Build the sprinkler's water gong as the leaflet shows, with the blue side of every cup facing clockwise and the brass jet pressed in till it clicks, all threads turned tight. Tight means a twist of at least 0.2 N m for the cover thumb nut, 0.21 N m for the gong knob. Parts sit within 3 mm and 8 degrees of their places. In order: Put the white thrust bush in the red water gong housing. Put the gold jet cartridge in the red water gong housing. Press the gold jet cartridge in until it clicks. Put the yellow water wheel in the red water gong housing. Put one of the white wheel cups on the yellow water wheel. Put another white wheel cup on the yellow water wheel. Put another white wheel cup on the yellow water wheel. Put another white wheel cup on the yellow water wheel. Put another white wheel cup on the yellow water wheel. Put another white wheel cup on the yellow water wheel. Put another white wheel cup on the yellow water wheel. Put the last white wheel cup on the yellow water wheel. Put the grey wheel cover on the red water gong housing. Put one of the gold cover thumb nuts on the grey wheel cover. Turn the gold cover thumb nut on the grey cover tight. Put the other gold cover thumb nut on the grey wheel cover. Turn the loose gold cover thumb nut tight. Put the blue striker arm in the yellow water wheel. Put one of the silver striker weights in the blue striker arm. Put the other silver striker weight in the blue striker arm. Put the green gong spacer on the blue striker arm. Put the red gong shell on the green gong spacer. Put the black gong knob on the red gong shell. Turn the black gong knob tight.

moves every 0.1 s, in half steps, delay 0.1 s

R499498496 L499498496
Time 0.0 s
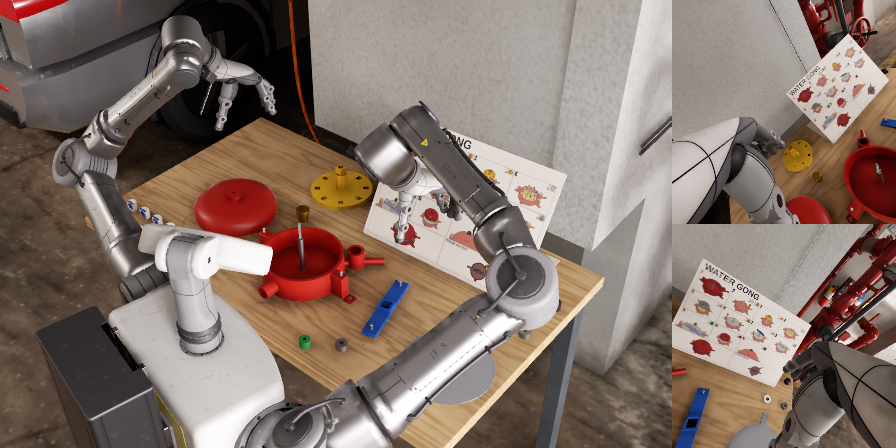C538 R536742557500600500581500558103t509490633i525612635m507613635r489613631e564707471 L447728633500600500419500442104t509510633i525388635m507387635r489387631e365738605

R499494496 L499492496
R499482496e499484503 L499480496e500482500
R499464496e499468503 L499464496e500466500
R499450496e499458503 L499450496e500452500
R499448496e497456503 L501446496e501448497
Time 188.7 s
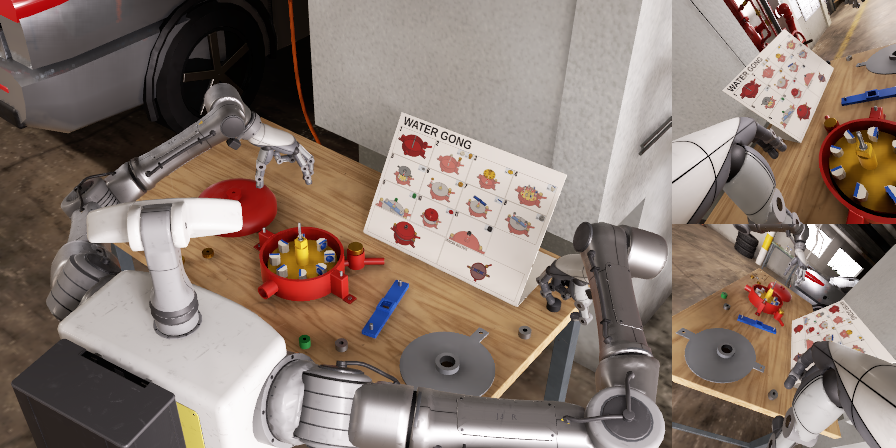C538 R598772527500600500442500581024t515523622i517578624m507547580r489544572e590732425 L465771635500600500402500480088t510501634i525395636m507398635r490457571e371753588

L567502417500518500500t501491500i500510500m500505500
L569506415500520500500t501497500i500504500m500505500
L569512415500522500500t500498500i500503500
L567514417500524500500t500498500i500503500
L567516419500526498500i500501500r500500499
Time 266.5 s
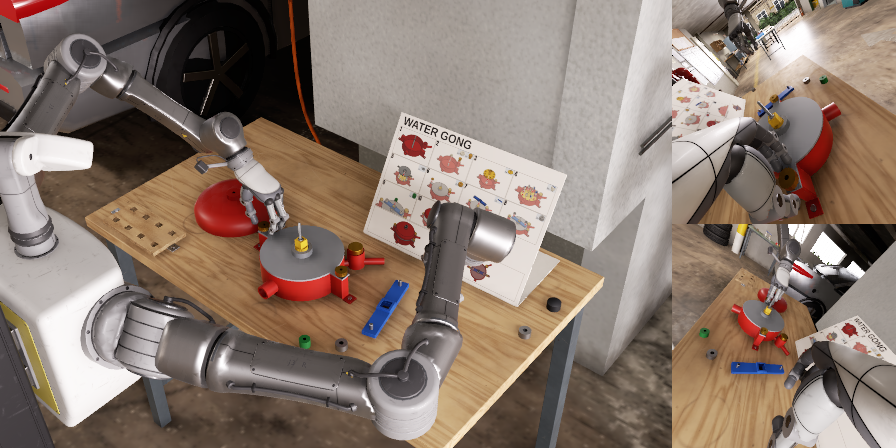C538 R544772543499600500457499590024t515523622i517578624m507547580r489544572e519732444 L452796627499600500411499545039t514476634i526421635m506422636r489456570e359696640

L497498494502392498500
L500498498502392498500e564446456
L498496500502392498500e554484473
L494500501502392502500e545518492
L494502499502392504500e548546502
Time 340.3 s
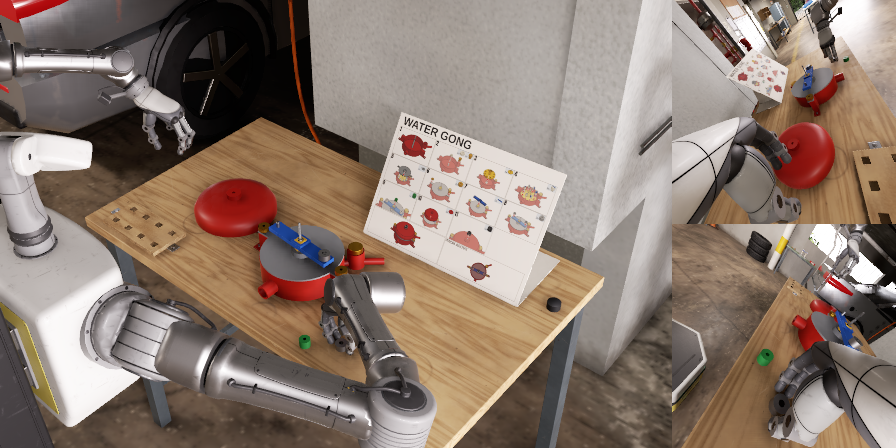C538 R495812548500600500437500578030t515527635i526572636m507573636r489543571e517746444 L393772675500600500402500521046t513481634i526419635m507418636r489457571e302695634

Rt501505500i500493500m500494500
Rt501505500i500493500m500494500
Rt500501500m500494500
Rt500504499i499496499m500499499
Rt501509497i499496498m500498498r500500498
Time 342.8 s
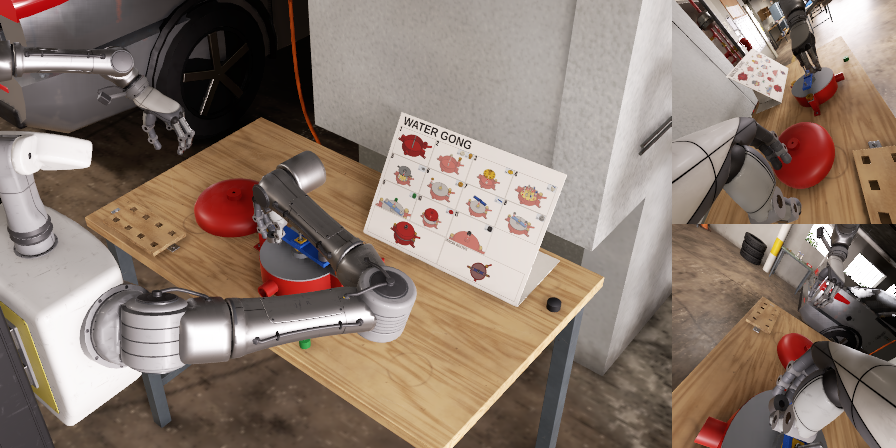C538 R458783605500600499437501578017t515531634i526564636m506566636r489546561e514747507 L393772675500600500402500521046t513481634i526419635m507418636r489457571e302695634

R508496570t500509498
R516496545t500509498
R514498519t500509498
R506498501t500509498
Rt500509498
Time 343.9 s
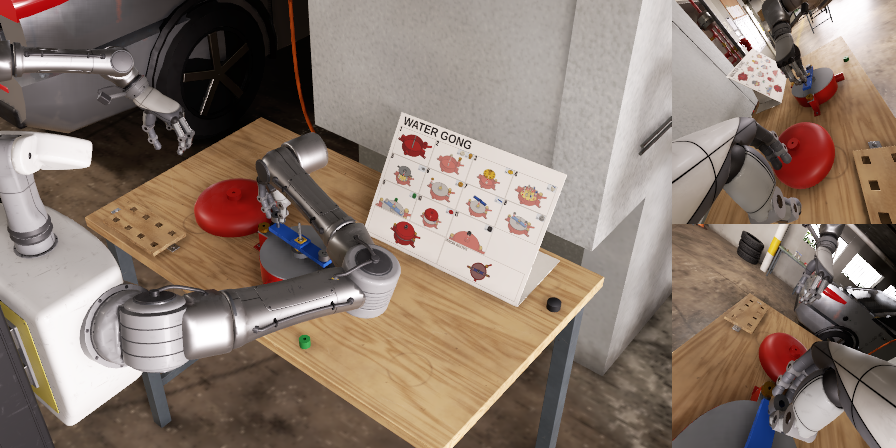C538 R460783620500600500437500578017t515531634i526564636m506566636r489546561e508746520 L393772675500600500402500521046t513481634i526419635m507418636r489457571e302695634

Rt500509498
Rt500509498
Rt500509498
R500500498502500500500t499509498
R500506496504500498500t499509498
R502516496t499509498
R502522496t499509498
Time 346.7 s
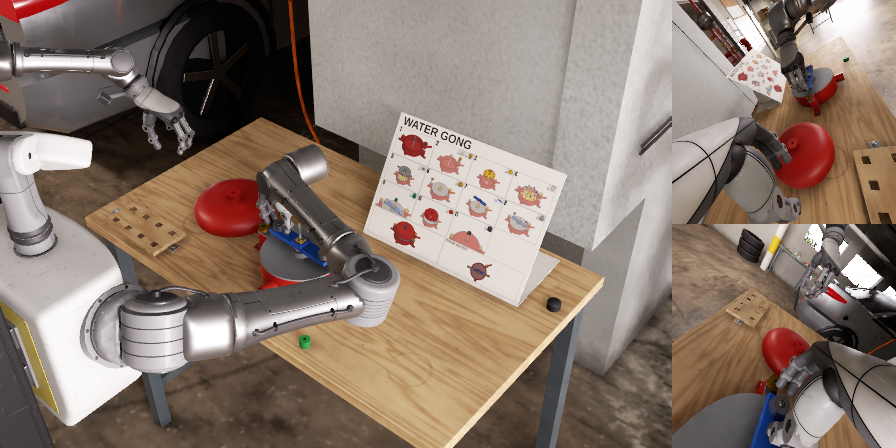C538 R461789620501600501437500578042t514520634i526579636m506579636r489544570e508750519 L393772675500600500402500521046t513481634i526419635m507418636r489457571e302695634

R501466494
R503448488500496500500
R507444467500492500500
R516454436500488500500
R522476412500484500500
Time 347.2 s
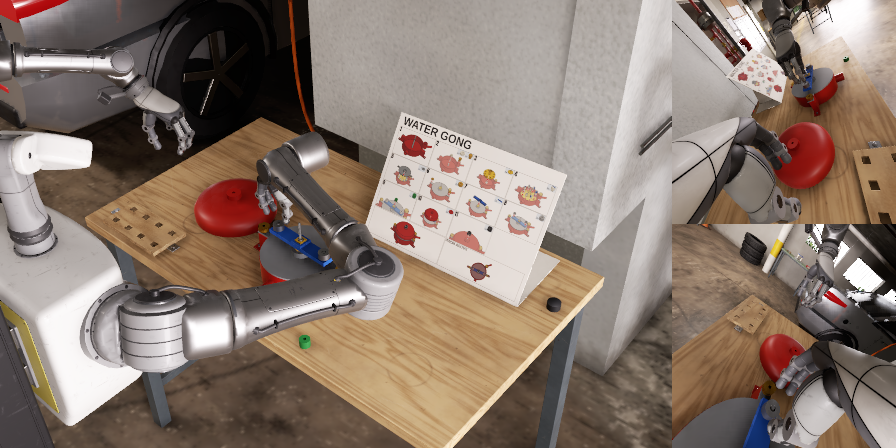C538 R461780617502600501435500576040t514523634i526579636m506579636r489543571e510744517 L393772675500600500402500521046t513481634i526419635m507418636r489457571e302695634

R525502401498480500500
R525520401498478502500
R525532403498476502500
R526538405498476502500
R524544405496476500500e513510425
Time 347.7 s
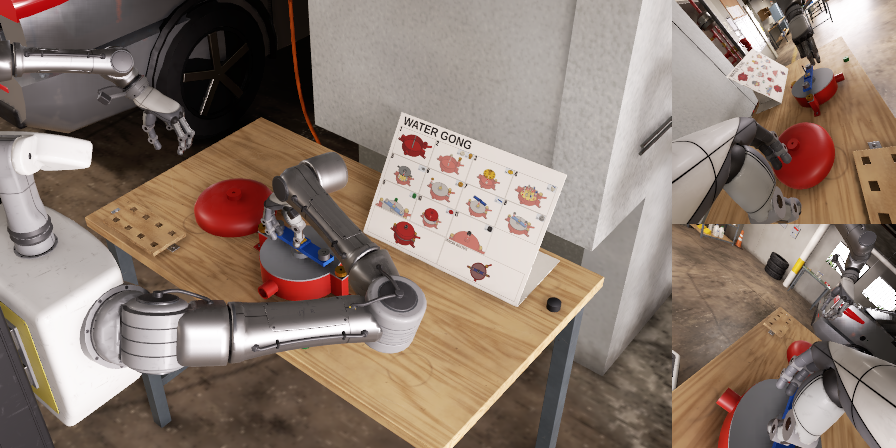C538 R468781592501600502422499563040t514523634i526579636m506579636r489543571e518745496 L393772675500600500402500521046t513481634i526419635m507418636r489457571e302695634

R522546408496476500500e509510427
R524548407498476502500e505510427
R524550409498478502500
R522552410496480500500
R521548420496484500500
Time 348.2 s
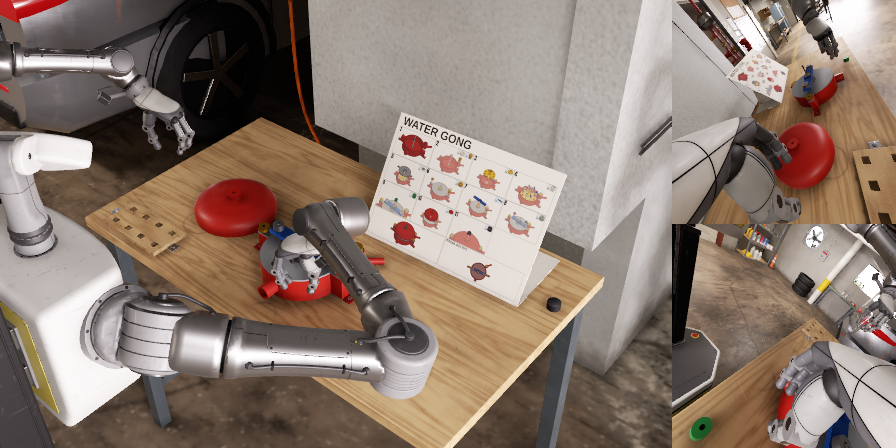C538 R474793568500600502411499545040t514523634i526579636m506579636r489543571e521748474 L393772675500600500402500521046t513481634i526419635m507418636r489457571e302695634

R516540436498490500500
R510526459500494500500
R504510480
hold
hold
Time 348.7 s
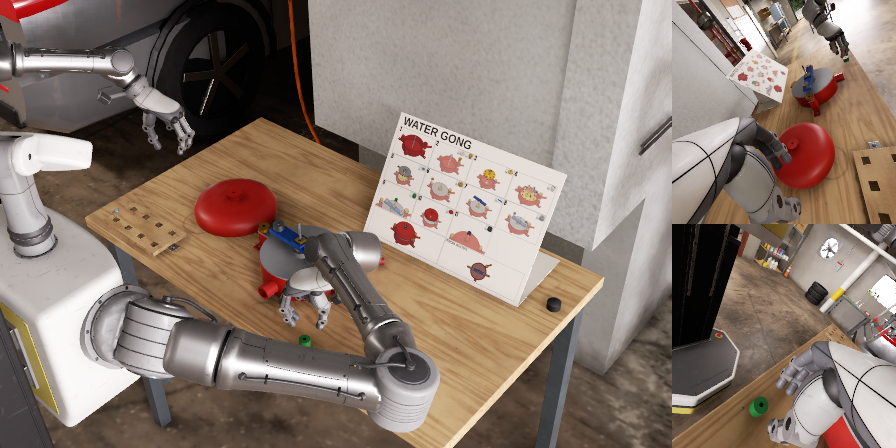C538 R478802554500600501407499536040t514523634i526579636m506579636r489543571e520749462 L393772675500600500402500521046t513480634i526419635m507418636r489457571e302695634

hold
hold
R493508489
R490518479498500500500
R492528481
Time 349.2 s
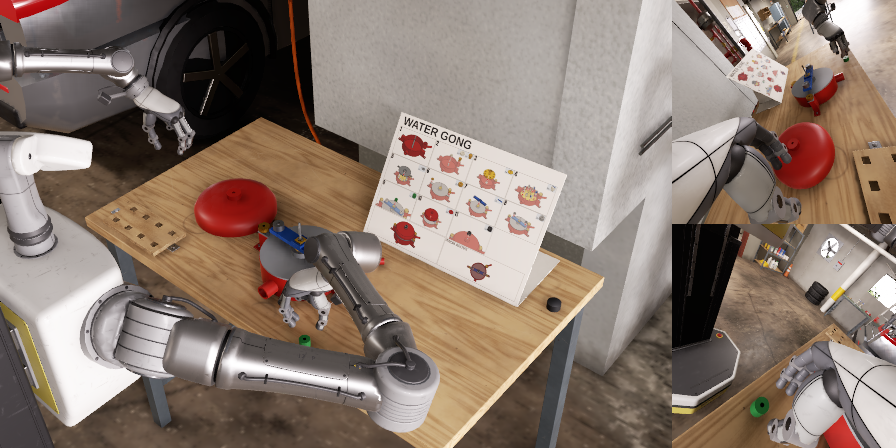C538 R477803553500600500407500536040t514523634i526579636m506579636r489543571e520749461 L393772675500600500402500521046t513481634i526419635m507418636r489457571e302695634

R495536488
R497532494
R500522496
R500510498
hold
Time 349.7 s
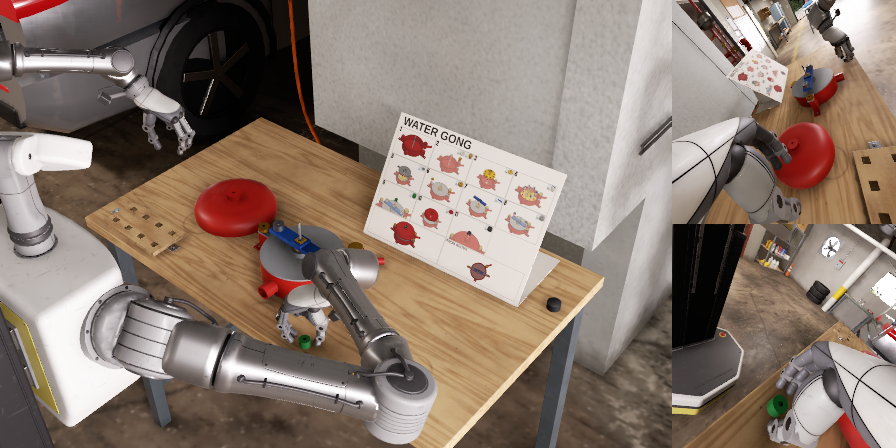C538 R476811550500600499407500537040t514523634i526579636m506579636r489543571e518753459 L393772675500600500402500521046t513481634i526419635m507418636r489457571e302695634

hold
Rt500501500i500498500m501497500
Rt501504500i500495500m501494500
Ri500495500
Rt501504500i500495500m500494500
Rt501504500i500495500m500494500
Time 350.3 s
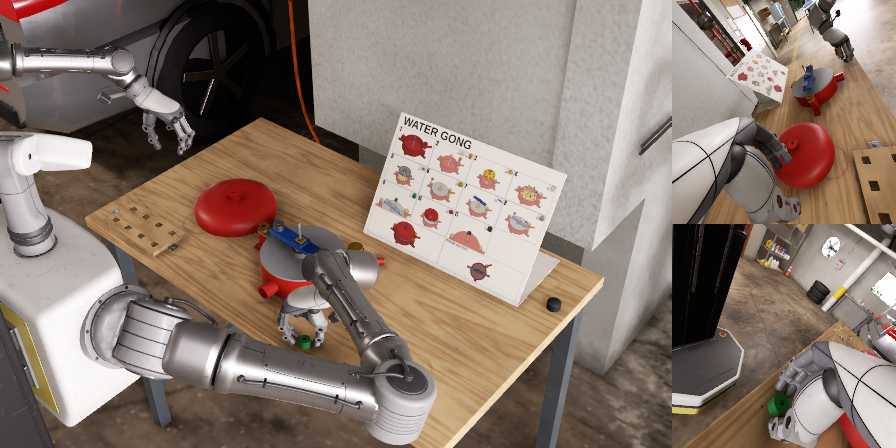C538 R476811550500600499407500536032t515526634i526575636m507574636r489543571e518753459 L393772675500600500402500521046t513481634i526419635m507418636r489457571e302695634

Ri500495500m500494500
Rt501504500i500494500m500494499
Rt501504500i500494500m500494499
Rt501504500i500494500m500494500
Rt500499500i500494500m499500500
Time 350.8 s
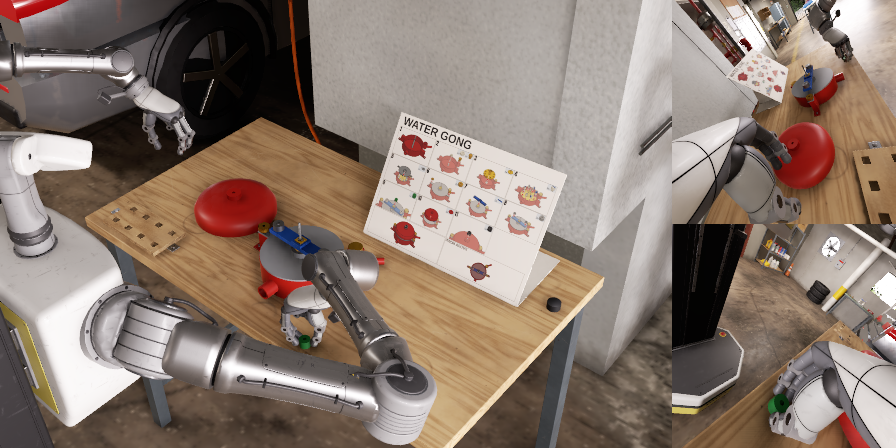C538 R476811550500600500407500536019t515531634i526566636m507566635r489543571e518753459 L393772675500600500402500521046t513481634i526419635m507418636r489457571e302695634

Rt500503499i500498499m499498499
Rt501508498i499498499m500497498r500500498
Rt501507499i499500499r500500497
R500490498i499499499m500498499r500500497
R498476498i500498499r500501497
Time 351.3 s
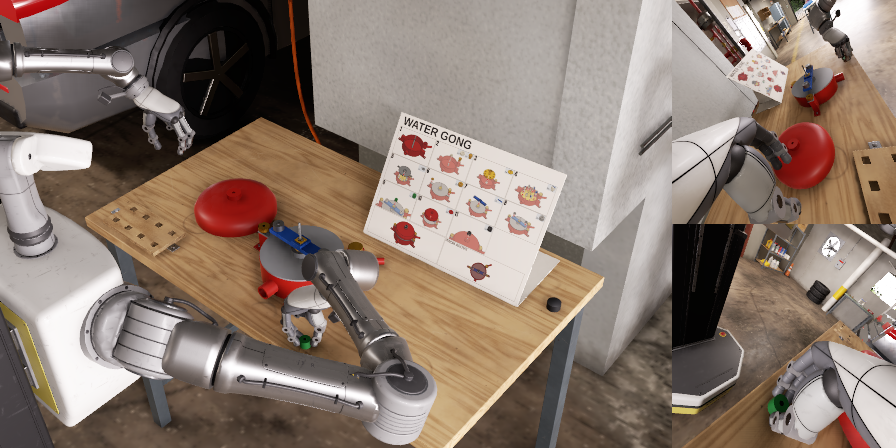C538 R476811550500600500407500537017t515531634i526564636m507564635r489543569e518753459 L393772675500600500402500521046t513481634i526419635m507418636r489457571e302695634

R498458502500504500500
R499442510500508500500
R498428526500512500500
R498420542500516500500
R497422558500520500500
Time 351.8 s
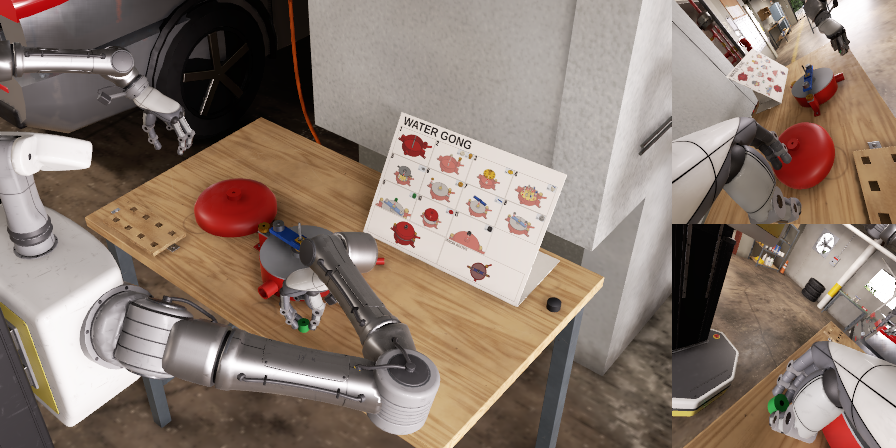C538 R476799553500600500409500542017t515531634i526565635m507565636r489544566e520748461 L393772675500600500402500521046t513481634i526419635m507418636r489457571e302695634

R496430569500522500500
R495440577502524500500e506478564
R495446581502526500500
R496452585502524500500t501506499m500496499r500500499
R496458587502524500500i499497499r500501498
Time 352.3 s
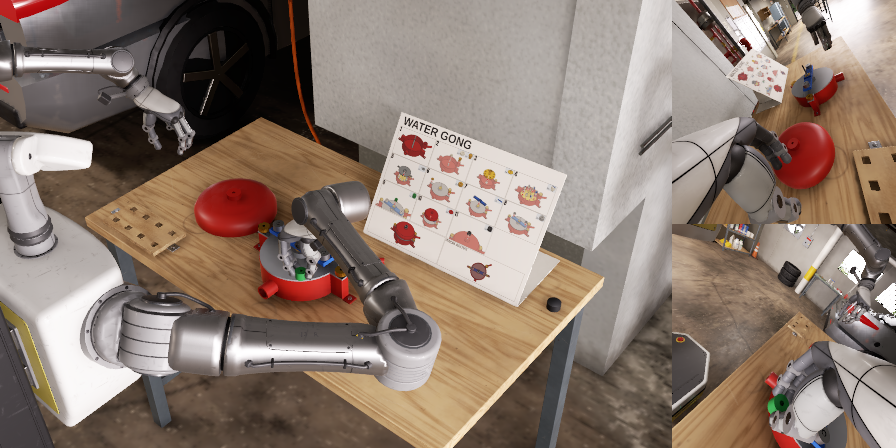C538 R475781573500600499420500560017t515531634i526565635m507565636r489544566e522741477 L393772675500600500402500521046t513480634i526419635m507418636r489457571e302695634

R496464591502524500500
R494470591502522500500
R496480587502518500500
R497490579502514498500
R497500555502510498500
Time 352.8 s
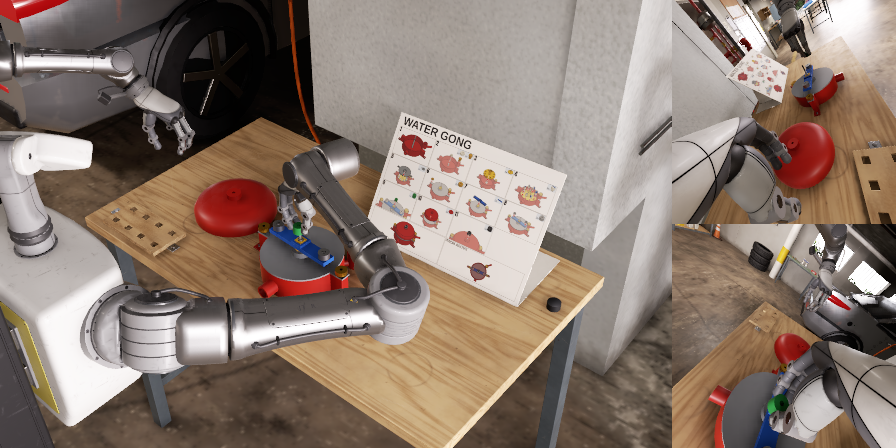C538 R474772598499600499434500575017t515531635i526564635m507565636r489545564e518738499 L393772675500600500402500521046t513481634i526419635m507418636r489457571e302695634

R499510530502506500500
R501510512
hold
hold
R500498496502500498500
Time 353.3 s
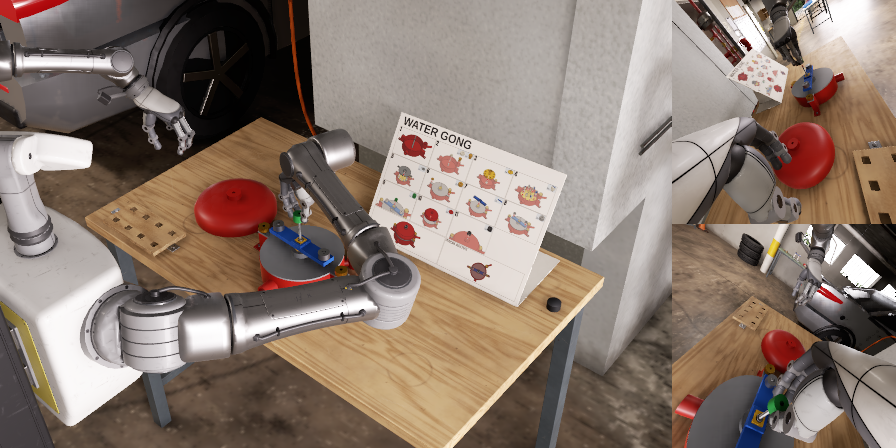C538 R474773607500600499438500578017t515531635i526564635m507565636r489545564e516739507 L393772675500600500402500521046t513481634i526419635m507418636r489457571e302695634

hold
hold
R500506498502500498500
R500514498504500496500
R500516498
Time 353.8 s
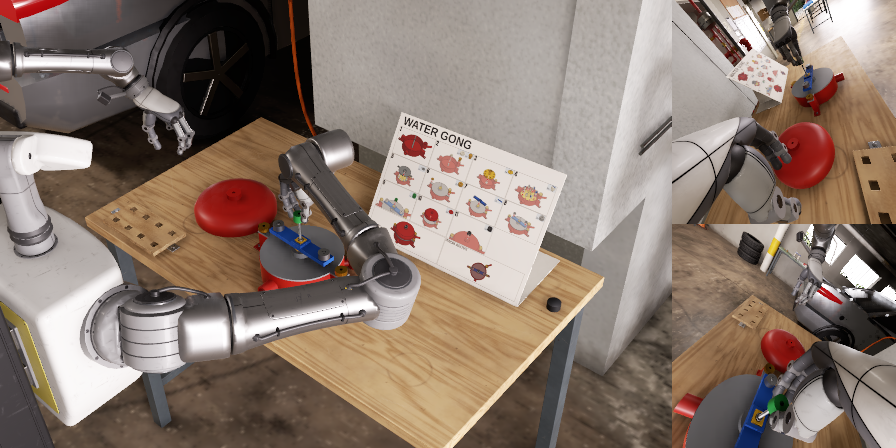C538 R474774607501600500438501578017t515531635i526564635m507565636r489545564e516739506 L393772675500600500402500521046t513481634i526419635m507418636r489457571e302695634

R500512498
R500506498
hold
R500498496
hold
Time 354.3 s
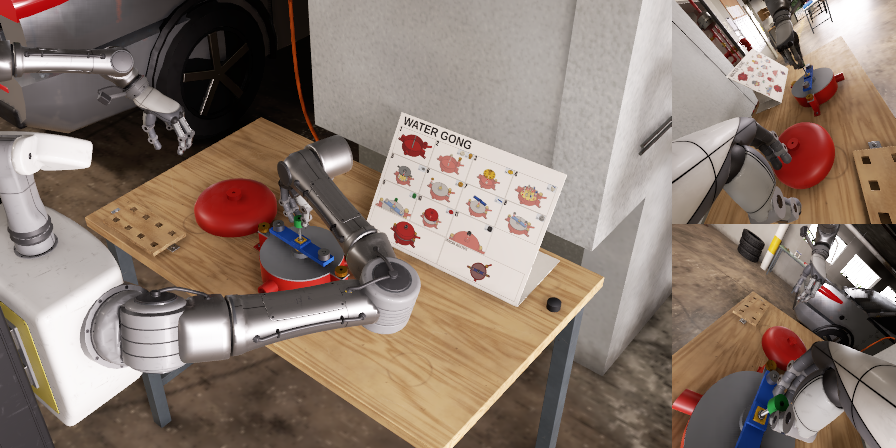C538 R474777607502600501438501578017t515531635i526564635m507564636r489545564e516741506 L393772675500600500402500521046t513481634i526419635m507418636r489457571e302695634

R500500496
R500510498
R500524498
R502536498
R502540496
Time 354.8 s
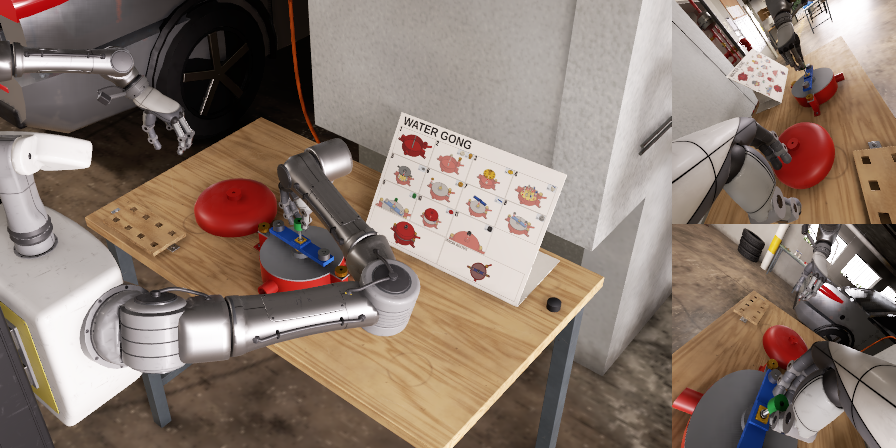C538 R474779607502600501438501578017t515531635i526564635m507564636r489545564e516743506 L393772675500600500402500521046t513481634i526419635m507418636r489457571e302695634

R500530496
R500520498
R500508498
hold
hold
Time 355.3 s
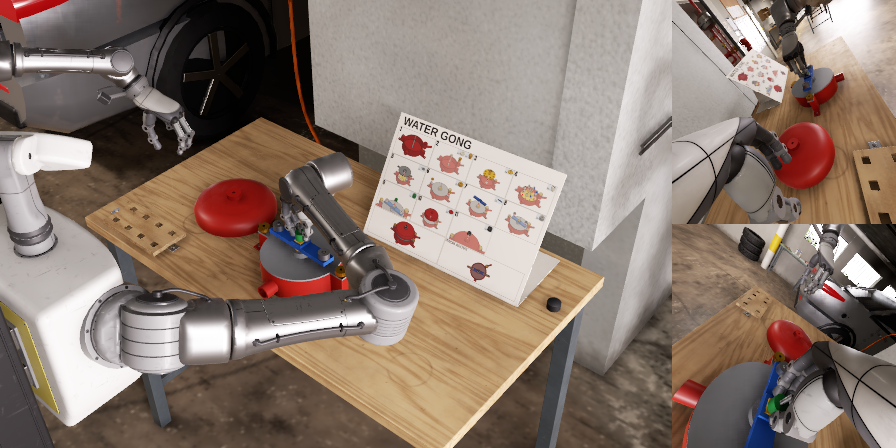C538 R474786607502600501438501578017t515531635i526564635m507564636r489545564e515747505 L393772675500600500402500521046t513481634i526419635m507418636r489457571e302695634

hold
Rt501503499i500499500m500498499 Lt500503500i500496500m500497500
Rt500499500i500499500m500500501 Lt499504500m500496500
Ri500501500m500501500
hold
Rt500499500i500502500m500501500 Li500499500
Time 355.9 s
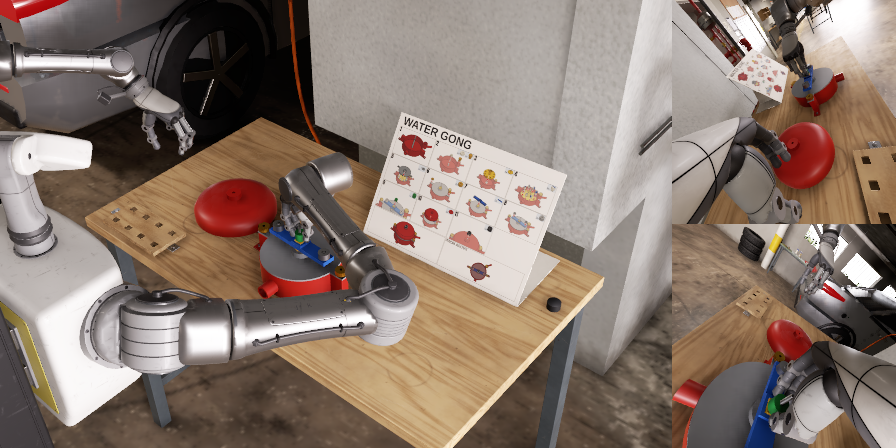C538 R474787607503600501438501578019t515530635i526565635m507565636r489545564e515747505 L393772675500600500402500521053t513484634i526415635m507414636r489457571e302695634

Rm500502500
Rt499495500i500505500m500505500
Rt499494500i500509500m500510500r500499503
Rt499496500i500508500m500509500r500499505
Rt500500499i500505500r500499505
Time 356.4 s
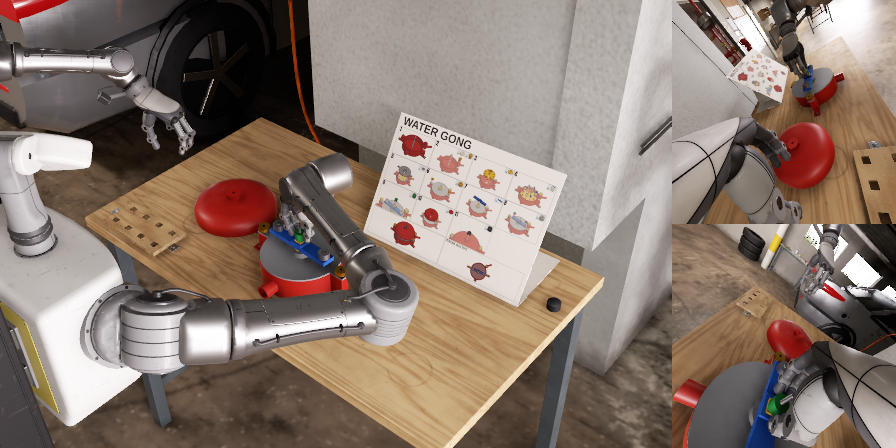C538 R474787607502600501438501578029t514525635i526571635m507571636r489545565e515747505 L393772675500600500402500521054t513484634i526414635m507414636r489457571e302695634

Rr500499504
Rt500501500
R500492496 L512504495500498500500
R500482496 L529514491500496500500
R500466498 L551526489500494500500
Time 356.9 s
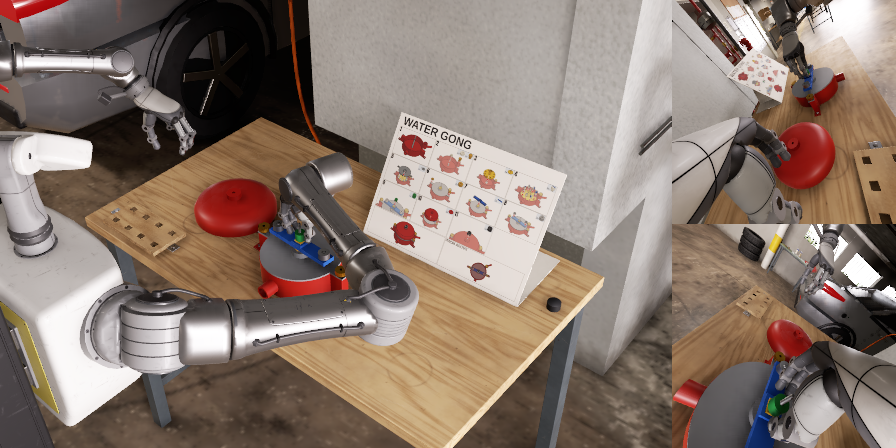C538 R474786607502600501438501578035t514525634i526576635m507576636r489543571e515747505 L394772675500600500402500521054t513485634i526414635m507414636r489457571e302695634

R502448498 L567536488500490500500e560502523
R515438485500502500500 L577542485502488500500
R539436460500504500500 L581542485502486500500
R559450440500508500500 L581542483502486500500
R570468431500508502500e522474428 L581540483502486498500e584502516
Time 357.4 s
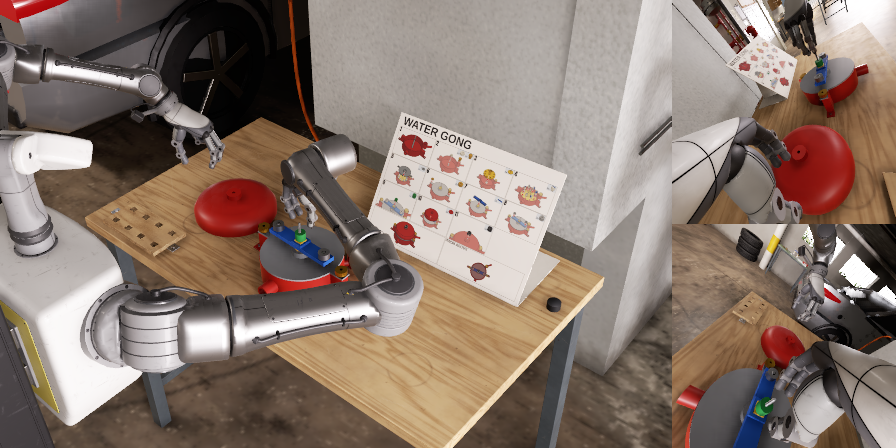C538 R478773604503600501439501579035t514525634i526576635m507577636r489543571e518739502 L412783672500600499401500511054t513485634i526414635m507414636r489457571e317696639

R576482427498510502500 L571536486502488498500
R576490427498510502500 L557530489502492500500
R576496427498512502500 L537520493
R574496427498512500500 L516506497502498498500
R574498427498512500500
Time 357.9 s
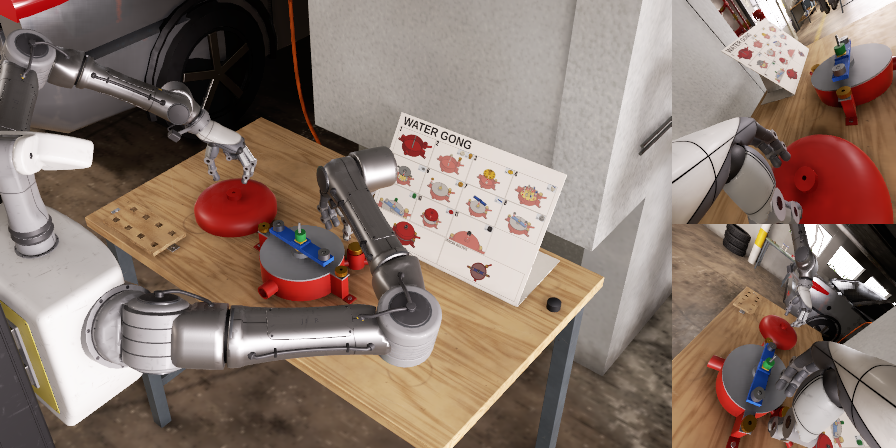C538 R498768585501600501447500585035t514525634i526576635m507577636r489543571e522734479 L429792669499600499400499503054t513485634i526414635m507414636r489457571e335696642

R574500427498512500500
R576504427498512500500
R576504429500512500500e492484434
R576504429500512502500e492482438
R574506427498512502500e491484443
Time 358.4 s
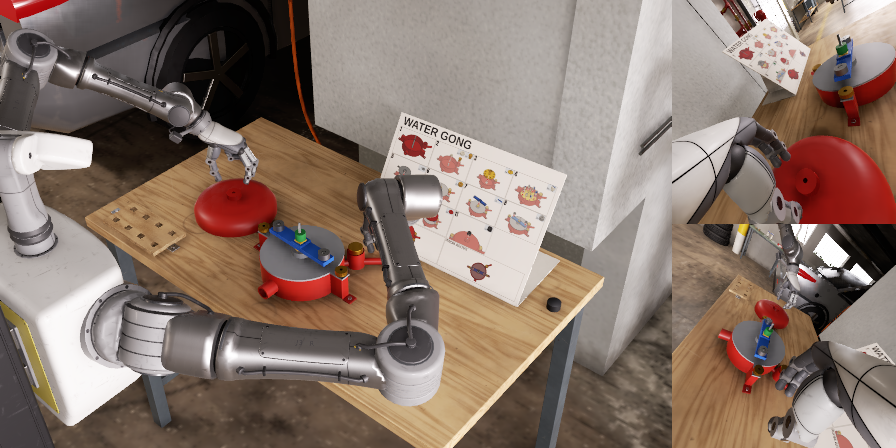C538 R519769565501600501457500590035t514525634i526576635m507577636r489543571e522731457 L430792669500600500400500502054t513485634i526414635m507414636r489457571e335695642

R574508427498510500500e490490451 Le504508500
R574504429500510498500
R566506436500508500500
R552506449498504500500
R533504467498502500500 L498500498
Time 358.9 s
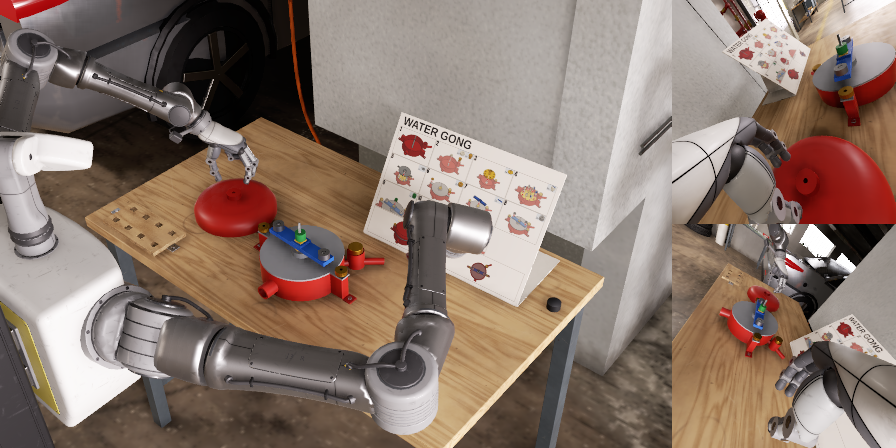C538 R539771547500600501466499594035t514525634i526576635m507577636r489543571e518726442 L430792669500600500400500502054t513485634i526414635m507414636r489457571e335696642

R513500487
R500498496
hold
hold
hold
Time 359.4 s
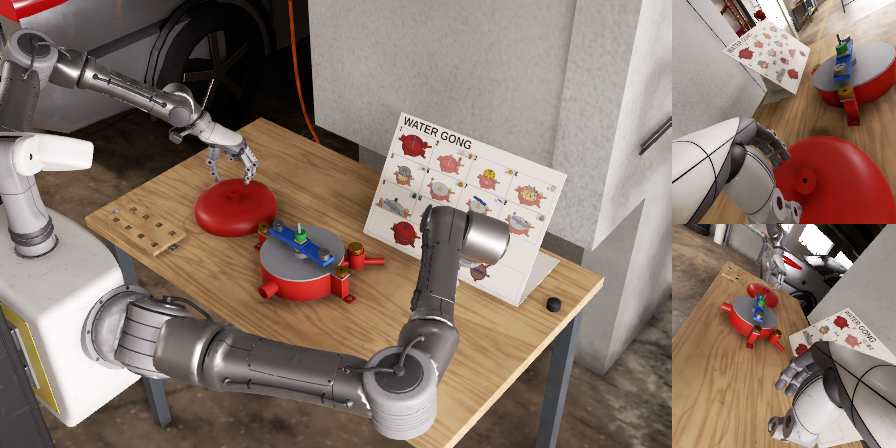C538 R544772542500600500467500594035t514525634i526576635m507577636r489543571e517726441 L430792669500600500400500502054t513485634i526414635m507414636r489457571e335696642

hold
R494498503
hold
hold
hold
L499506488
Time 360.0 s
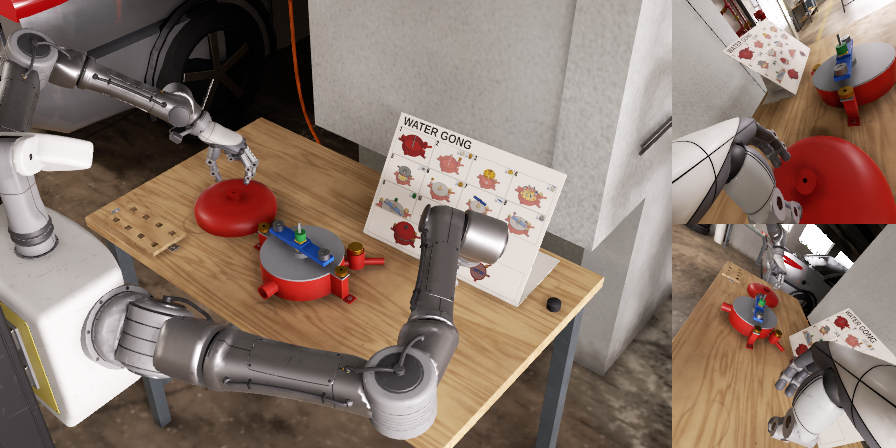C538 R543772543500600500467500594035t514525634i526576635m507577636r489543571e518726441 L430792669500600500400500502054t513485634i526414635m507414636r489457571e335696642

L500516478
L500528480
L499534488
L497530494
L498520498
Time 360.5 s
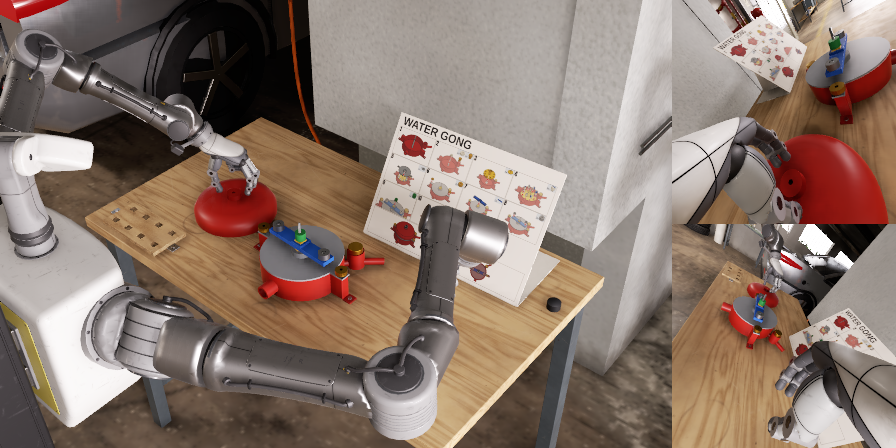C538 R544772543500600500467500594035t514525634i526576635m507577636r489543571e518726441 L430799666500600500400500502054t513485634i526414635m507414636r489457571e338696642

L498510498
hold
hold
Lt501496500i500504500m500504500
Lt501495500i500505500m500506500
Lt501495500i500505500
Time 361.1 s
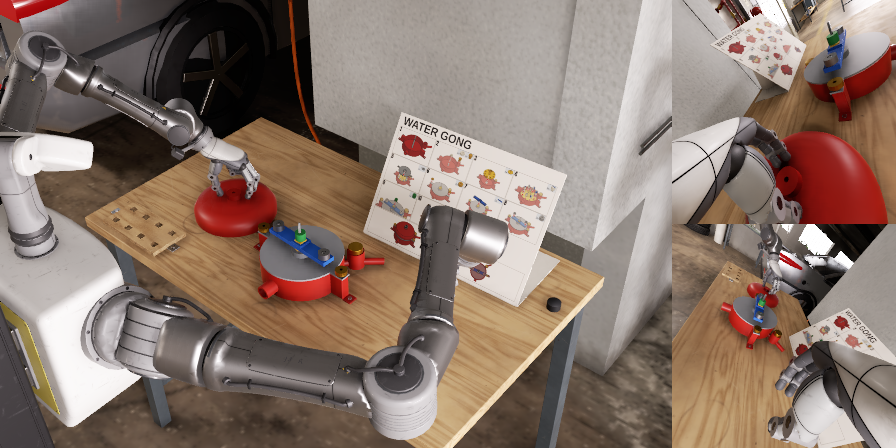C538 R543772543500600500467500594035t514525634i526576635m507577636r489543571e518726441 L430801666500600500400500502053t513484634i526415635m507415636r489457571e339697642

Lt501496500i500505500m500506500
Lt501496500i500505500m500506500
Lt501496500i500505500m500506500
Lt501496500i500505500m500506500
Lt501496500i500505500m500506500
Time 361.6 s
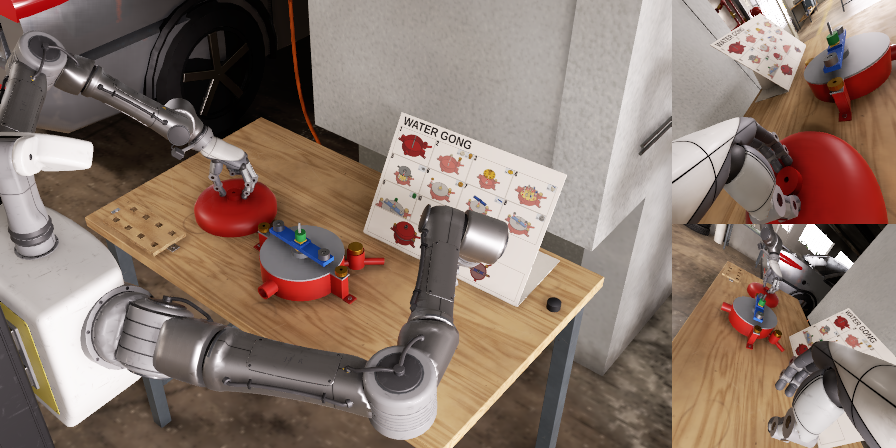C538 R543772543500600500467500594035t514525634i526576635m507577636r489543571e518726441 L430801666500600500400500502037t514477634i526424635m507424636r489457571e339697642

Lt501495500i500505500m500506500
Lt501495500i500505500m500506500
Lt500500499i500505500m500501500
Lt501489498i499505499m500505498r500500499
Lt502477494i498509497m499510496r500500497
Lt503469490i498513495m499514494
L496494498t503470490r500500497
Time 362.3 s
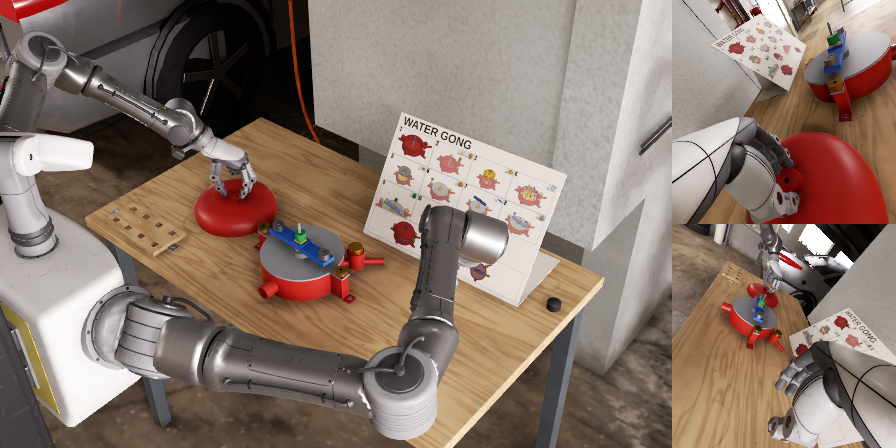C538 R544772543499600500467500594035t514525634i526576635m507577636r489543571e518726441 L430801666500600500400500502027t515474634i526430636m507430636r489457570e339697642

L498484498t503470490i498515495m500514494r500500497
L502460496t503471491r500500497e498484496
L505434491t503471491r500500497e493468491
L512414479t503471490r500499497e497458486
L523406462t503471490m499515494r500499497e504448480
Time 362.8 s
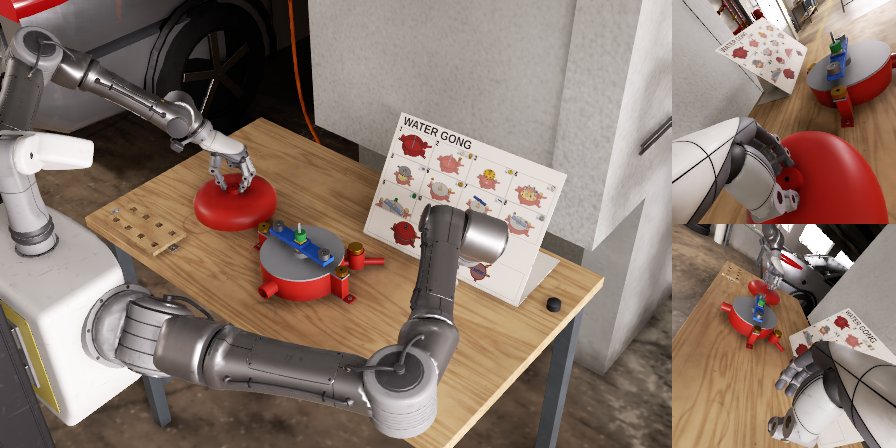C538 R544772543500600500467500594035t514525634i526576635m507577636r489543571e518726441 L431794665500600500400500502026t515472634i527430635m507430635r489457565e337693641

L536408449t503471490e518442476
L543418438t503471491r500499498e532440473
L548430431t503471491e543442470
L551438425t503471491r500499499e553444467
L555446421t503471490r499498499e561444460
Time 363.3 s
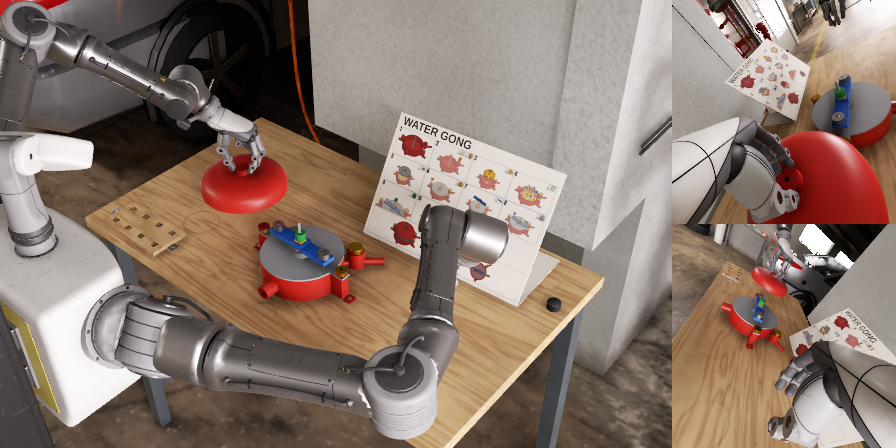C538 R543772543499600500467500594035t514525634i526576635m507577636r489543571e518726441 L441772651500600500400500502026t515472634i527430635m507431636r489455561e342676633

L557454419t503471490e570446453
L559460416t503471490e576448447
L559466414t503471491e581450438
L558474412t503471491e586454430
L558480412t503471491e589460422
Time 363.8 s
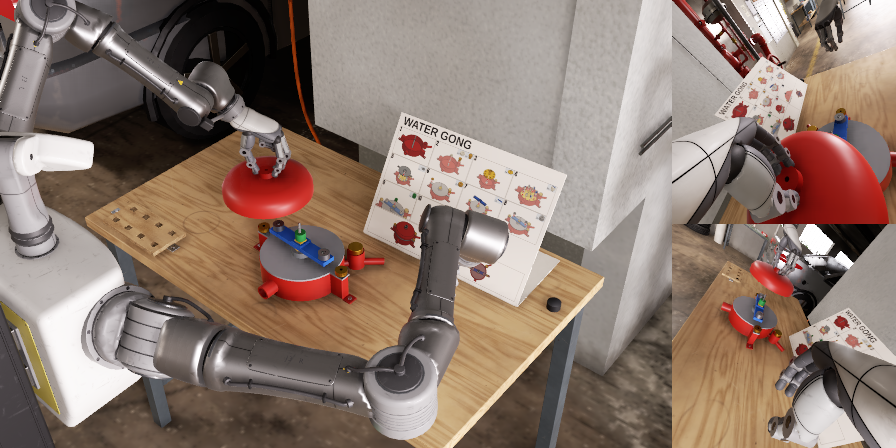C538 R544772543500600500467500594035t514525634i526576635m507577636r489543571e518726441 L457760630500600500400500502026t515472634i527430635m507431636r488453560e361659618

L559492414t503471490e597468413
L557508417t503471490e604482404
L544534436t503471490e604500408
L521560466t503471490e596522427
L503564490t503471491e574532457
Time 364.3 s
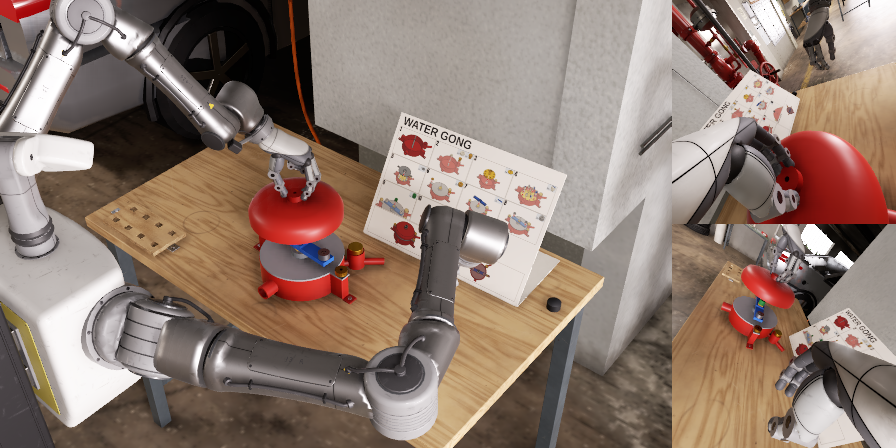C538 R544772542500600500467500594035t514525634i526576635m507577636r489543571e518726441 L474762608500600500400500502026t515472634i527430635m507431636r488453560e387650592

L496546500t502471491e545530486
L494522503t502471491e522518500
Lt503471490
Lt503471490
Lt503471490
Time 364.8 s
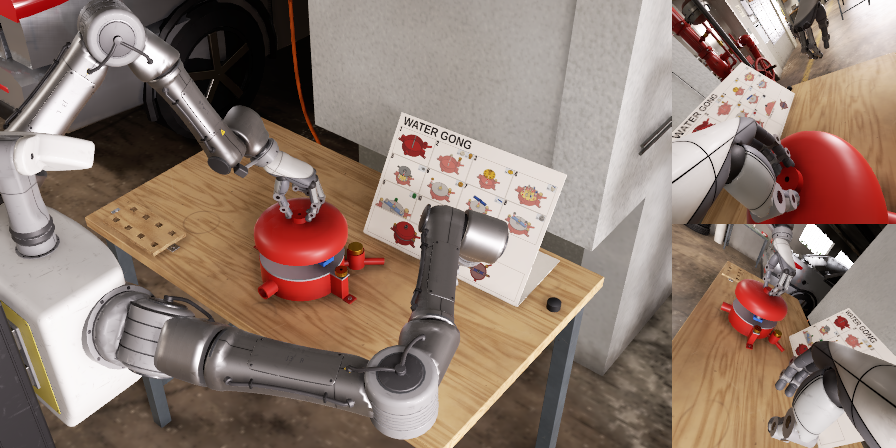C538 R544772543500600500466500594035t514525634i526576635m507577636r489543571e518726441 L474773607500600500400500502026t515472634i527430635m507431636r488453560e398655586

Lt502471490
Lt502471491
Lt502471491
L494496501t502471490
Lt502471490
